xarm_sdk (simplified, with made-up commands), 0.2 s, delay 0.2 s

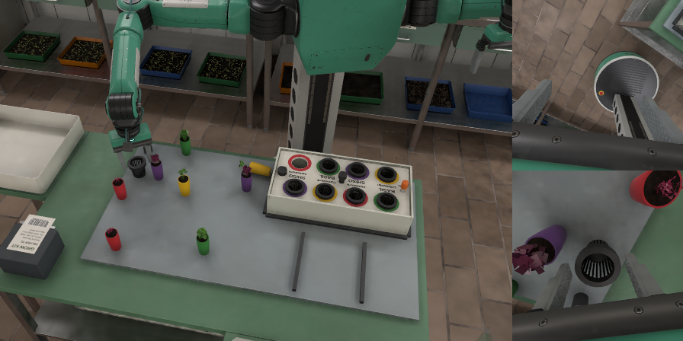R 339 -688 68, 0 1 -100, 20 -98 -1, 67. L 398 330 339, 0 0 -100, 0 -100 0, 110. Base. Camera 1403 -512 1110, -68 12 -73, 17 99 1
right.set_servo_cartesian([339.2, -687.5, 68.3, -179.6, -0.2, 11.8])
right.set_gripper_position(519)
left.set_servo_cartesian([398.0, 329.7, 338.6, -179.9, 0.0, 0.0])
left.set_gripper_position(850)
base.move(0.0, 0.0, 0.0)

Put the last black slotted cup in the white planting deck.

right.set_servo_cartesian([338.9, -687.8, 66.6, -179.6, -0.2, 11.8])
right.set_gripper_position(379)
left.set_servo_cartesian([397.8, 330.0, 338.6, -180.0, 0.0, 0.0])
base.move(-0.1, 0.1, 0.0)
